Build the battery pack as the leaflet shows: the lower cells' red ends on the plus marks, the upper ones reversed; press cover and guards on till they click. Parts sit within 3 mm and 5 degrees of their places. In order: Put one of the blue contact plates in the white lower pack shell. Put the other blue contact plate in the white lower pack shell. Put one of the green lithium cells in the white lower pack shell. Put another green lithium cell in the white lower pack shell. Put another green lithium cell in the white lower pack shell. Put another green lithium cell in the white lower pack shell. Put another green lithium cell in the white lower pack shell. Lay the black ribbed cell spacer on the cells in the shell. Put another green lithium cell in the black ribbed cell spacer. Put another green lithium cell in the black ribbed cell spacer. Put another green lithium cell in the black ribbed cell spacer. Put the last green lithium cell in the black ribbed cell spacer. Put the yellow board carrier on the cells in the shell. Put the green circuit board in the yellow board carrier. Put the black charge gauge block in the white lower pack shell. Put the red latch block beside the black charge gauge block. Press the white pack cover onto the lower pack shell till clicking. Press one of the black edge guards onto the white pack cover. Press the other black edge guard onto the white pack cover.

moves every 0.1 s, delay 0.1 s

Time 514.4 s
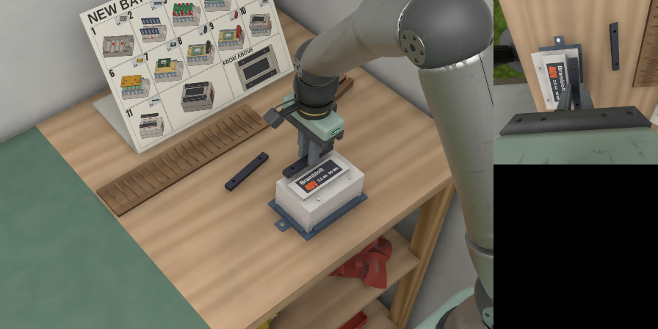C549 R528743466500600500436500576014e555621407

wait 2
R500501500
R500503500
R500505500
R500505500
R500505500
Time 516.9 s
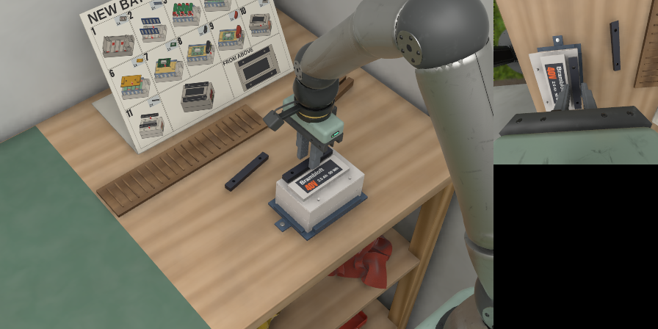C549 R528744466500600500436500577021e554622408

R500500500500500500478
hold
hold
hold
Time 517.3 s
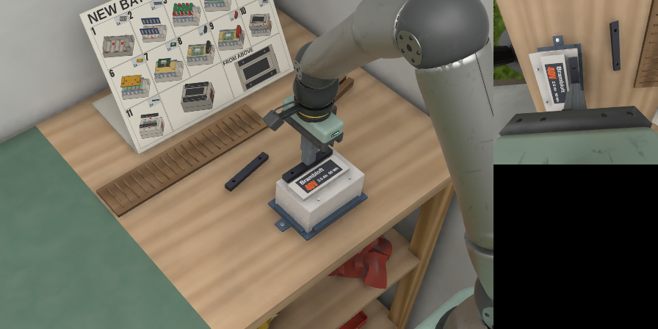C549 R528744466500600500436500577000e554622408

R500501500
R500503500
R500505500
R500506500
R500507500
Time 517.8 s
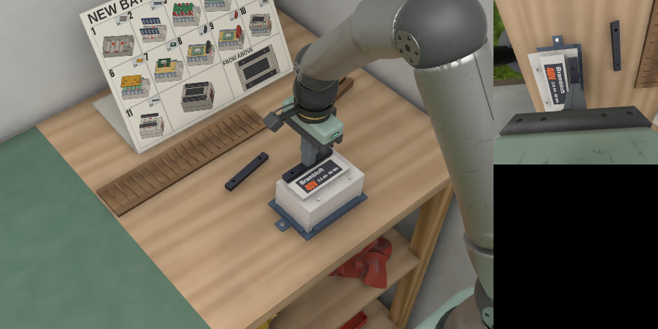C549 R528745467500600500436500577000e554622408

R500509500
R500510500
hold
hold
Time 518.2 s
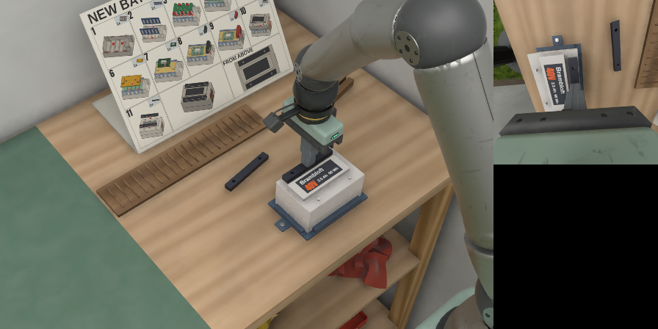C549 R528745467500600500436500577000e554623408

R499501500
R496494501500499499500
R483489507500497500500
R470489512500495500527
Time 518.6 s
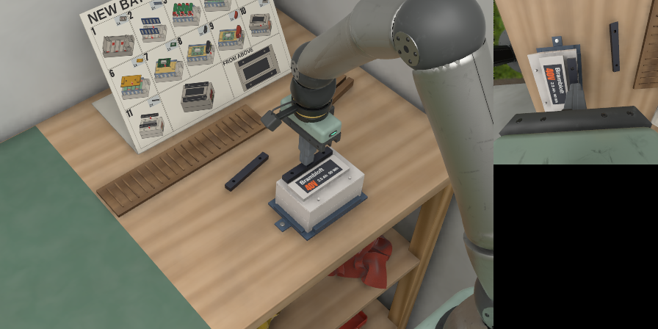C549 R525743468500600500435500576000e553623408

R461495516500493500500
R458499516500493500500
R459506516500494500500
R462514514500494501500
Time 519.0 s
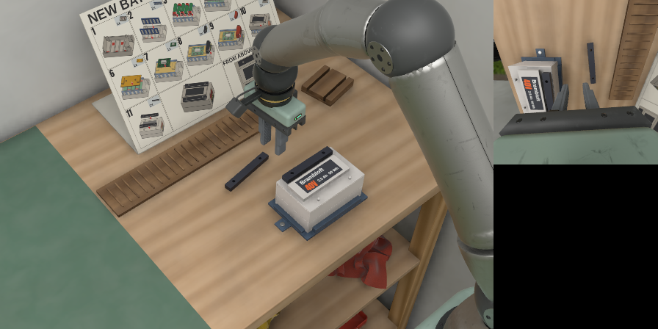C549 R507742475501600500427501569027e544630413

R474526510500496501500
R487534506501498500500
R495531502
R498522500
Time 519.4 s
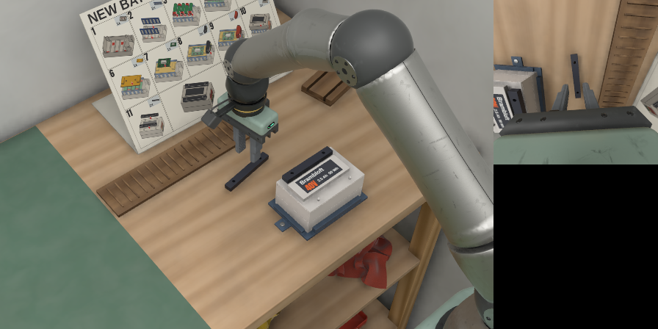C549 R499755477501600500425501566027e537639418

R500511500500500501500
hold
hold
hold
hold
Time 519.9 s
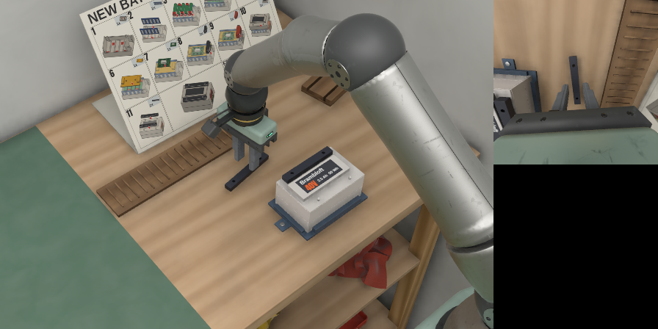C549 R499758477500600500425500566027e536641419

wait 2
R501506500
R501512500
R500514500
R500512500
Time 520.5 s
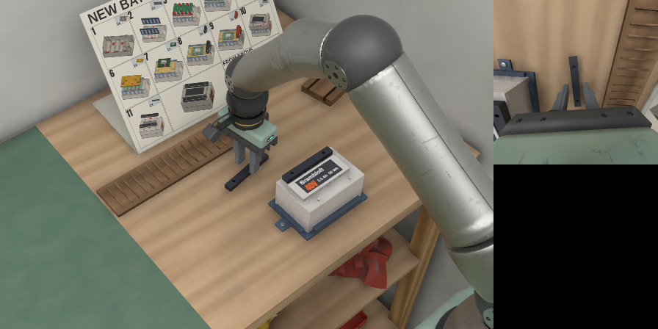C549 R499762477500600500425500566027e535643421

R500507500
hold
R500500500
R500500500500499500473
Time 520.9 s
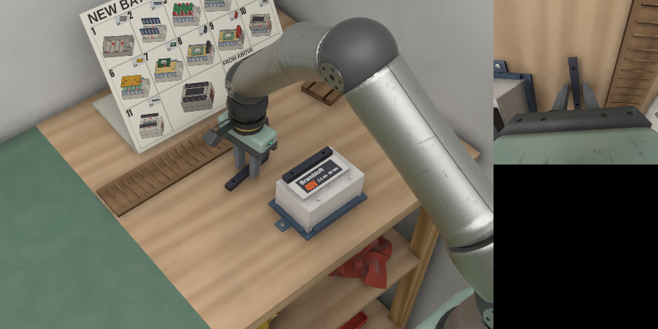C549 R499764478500600500425500566027e535644421

hold
hold
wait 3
R500491500
R501480500
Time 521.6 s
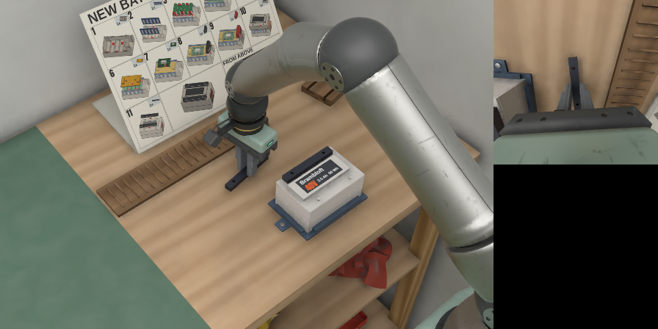C549 R499763477500600500424500565014e535643421

R505468497500501500500
R510461494
R519461488500502500500
R528467482500504500500
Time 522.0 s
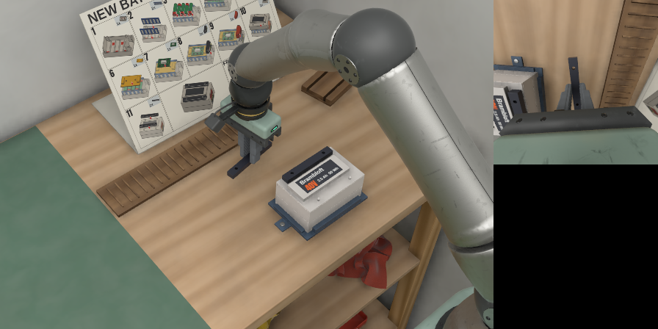C549 R502749476500600500425500566014e542632414

R535477477500505500500
R540487475500504499500
R542495474499504499500
R542499474499505500500
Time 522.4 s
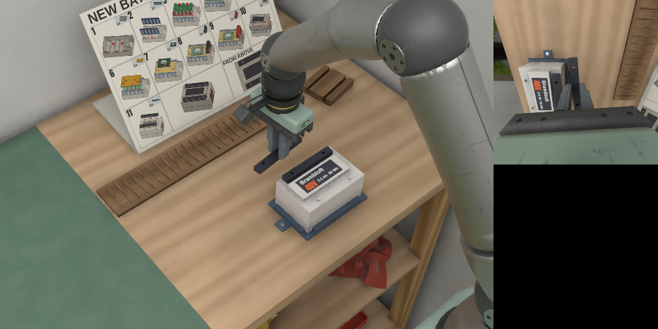C549 R519740466500600501429499571014e553621405

R541501475500505500500
R538503476500505499500
R529505481499504499500
R519506488
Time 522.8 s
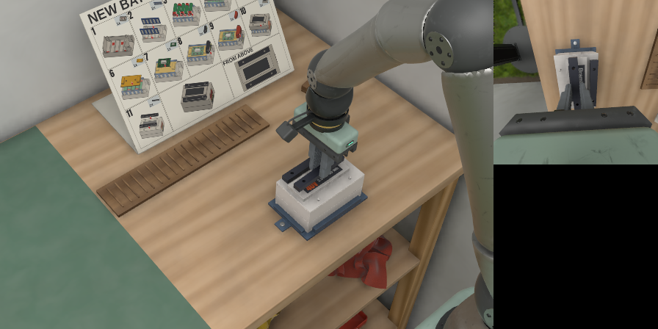C549 R536741455500600500435500576014e562615399

R509504495500501500500
R503502498
hold
hold
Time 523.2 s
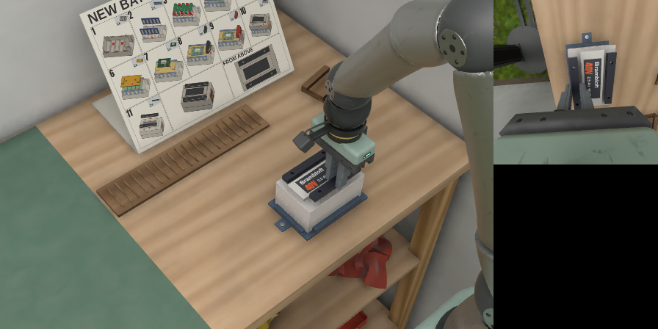C549 R539742453500600500436500577014e563615398

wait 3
R500501500
R500503500
R500505500
R500505500
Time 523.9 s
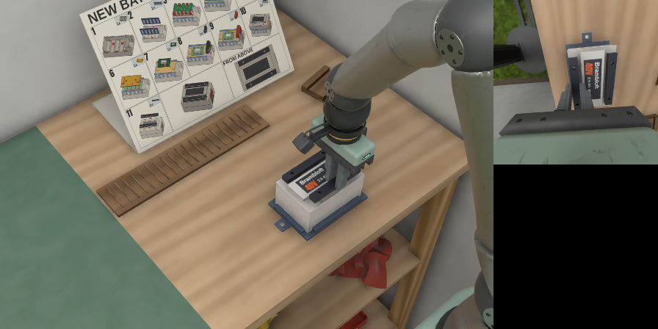C549 R539744453500600500436500577014e562615399

R500505500
R500505500
R500505500
R500505500
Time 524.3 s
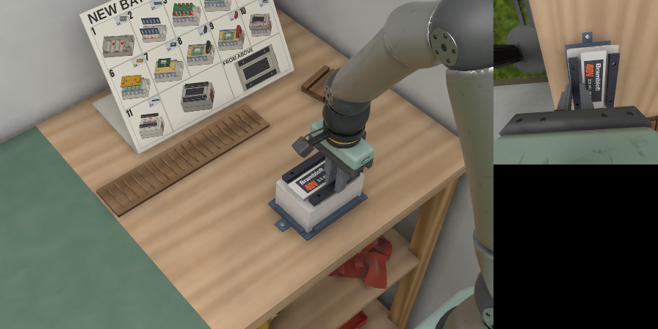C549 R539746453500600500436500577014e561616401

R500500500
hold
hold
hold
hold
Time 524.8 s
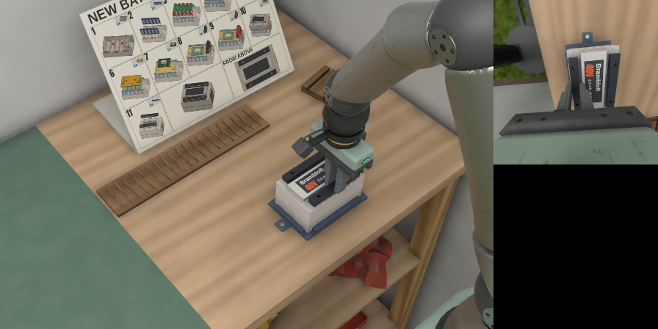C549 R539746453500600500436500577014e561616401

hold
R500500500500500500510
R500500500500500500507
hold
R500498500
R500495500
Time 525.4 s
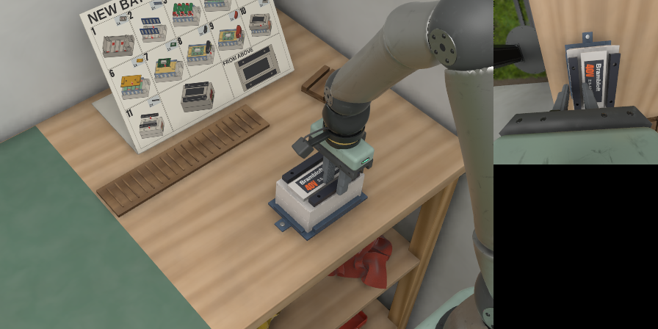C549 R539746453500600500436500577024e561616400

R500495500
hold
hold
R500500500500500500478
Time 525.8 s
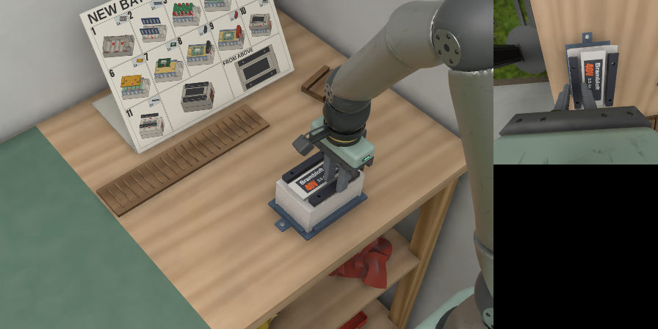C549 R539744453500600500436500577021e562616400

hold
hold
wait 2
R500502500
R500505500
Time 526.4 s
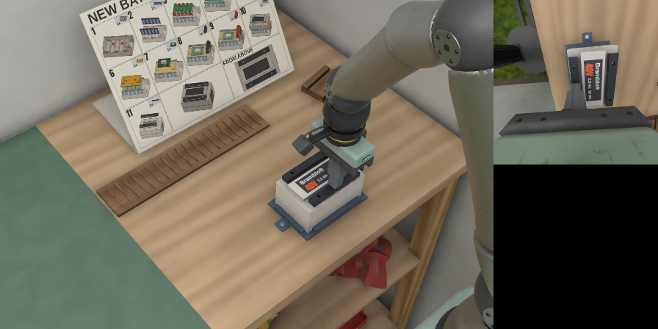C549 R539744453500600500436500577000e562616400

R500506500
R500506500
R500509500
R500510500
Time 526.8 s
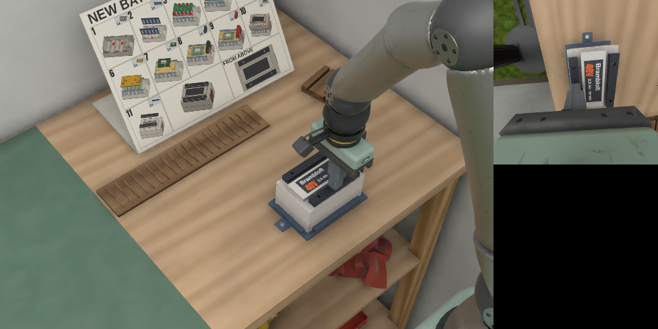C549 R539745453500600500436500577000e561616400

R500510500
hold
hold
R500502500
R501494501
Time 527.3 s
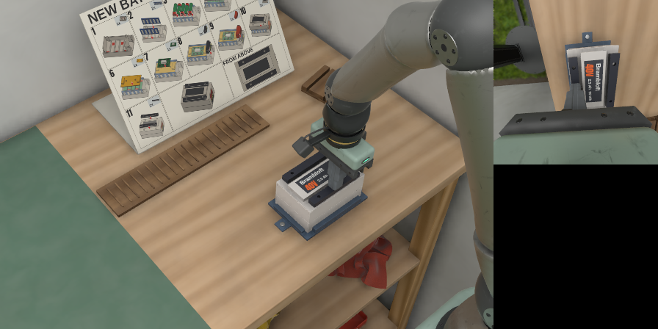C549 R539745453500600500436500577000e561616400

R503480502
R505468504500500500540
R507465507500500500540
R509467508500500500540
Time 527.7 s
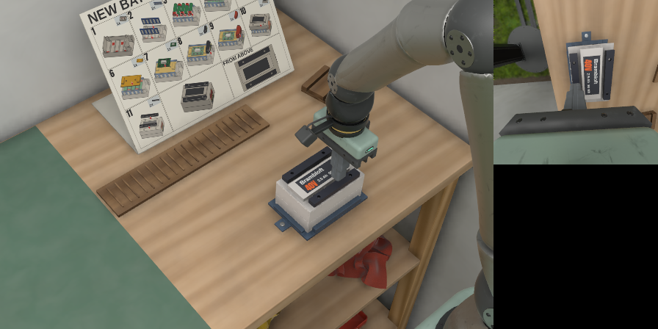C549 R541736454500600500436500577000e568613394

R509474507500500500540
R506482505500500500540
R503492503500500500540
R501498501500500500540
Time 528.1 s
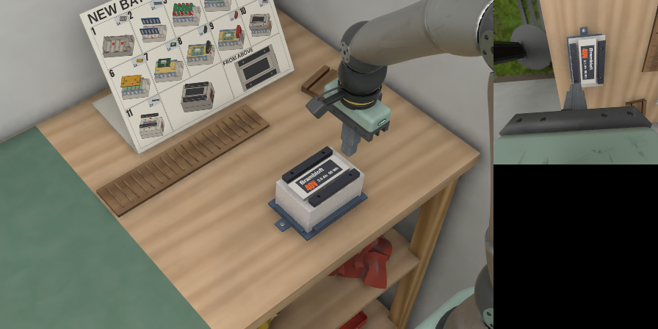C549 R544725457500600500436500577028e572611391

R500500500500500500520
hold
hold
hold
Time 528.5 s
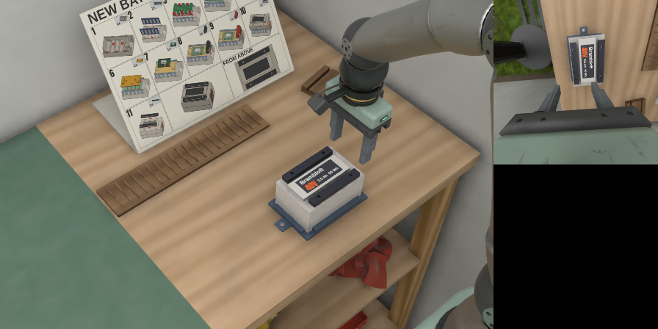C549 R544725457500600500436500577060e572611391

hold
hold
hold
hold
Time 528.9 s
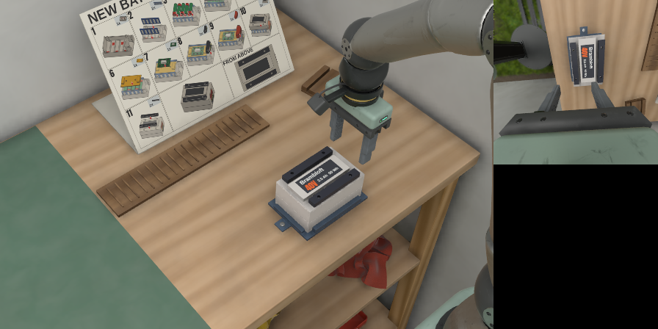C549 R544725457500600500436500577060e572611391

hold
hold
hold
hold
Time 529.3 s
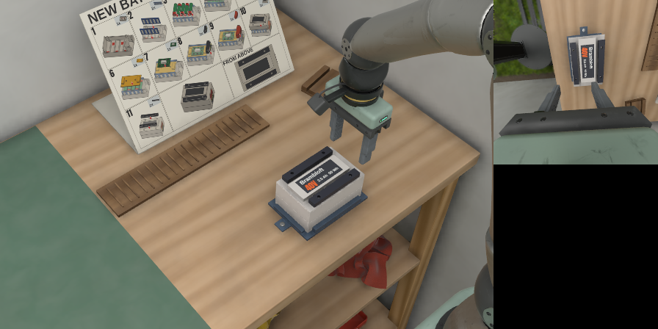C549 R544725457500600500436500577060e572611391

done
